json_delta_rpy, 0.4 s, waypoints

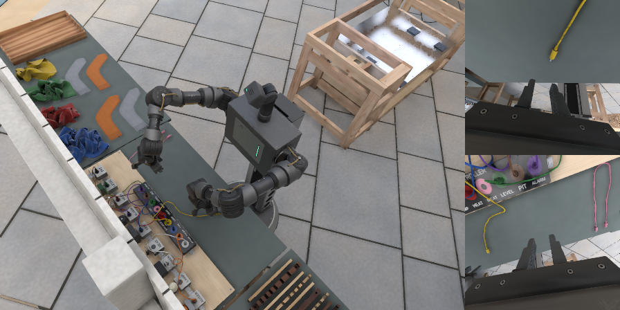R 526 -229 219, -29 -6 -95, -4 -100 7, 27. L 376 110 112, -53 22 -82, -37 -93 -1, 30. Base. Camera 923 640 1745, -41 -38 -83, -77 63 9

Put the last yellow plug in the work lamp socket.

{"right": {"position": {"x": -33.3, "y": -106.6, "z": 14.5}, "rotation": {"roll": 3.9, "pitch": 2.7, "yaw": -7.7}}, "left": {"position": {"x": -5.0, "y": -15.5, "z": -53.3}, "rotation": {"roll": 0.0, "pitch": 1.1, "yaw": -3.0}}}
